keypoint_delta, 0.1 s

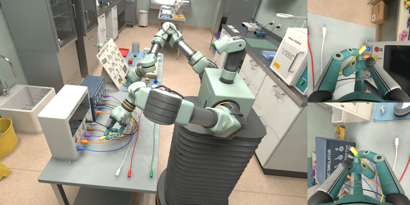R -137 605 1045, -59 73 36, 63 69 -36, 14, tips 0 28 103, 9 0 144, -8 1 144. L -164 605 581, -55 75 -38, -62 -67 -41, 16, tips 0 -28 103, 9 -3 146, -9 -4 145. Base. Camera 1614, 4 58 81, 100 -7 0

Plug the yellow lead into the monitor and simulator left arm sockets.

R486507496493510461477491477t500500500i486499493m514498493 L489506498489511548474491529t500500500i487501494m512502494
